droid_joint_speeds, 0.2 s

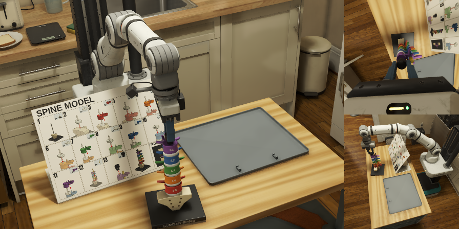R joints 1 44 43 1 93 -80, 735 -7 1125, 0 1 -100, -98 19 0, 26. Torso joints 464. Base. Camera 1769 -372 1893, -79 29 -54, 38 92 -6

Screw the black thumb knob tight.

[0.00, -0.03, 0.04, 0.01, -0.03, 2.12, 1.00, 0.000, 0.000, 0.000, 0.00]
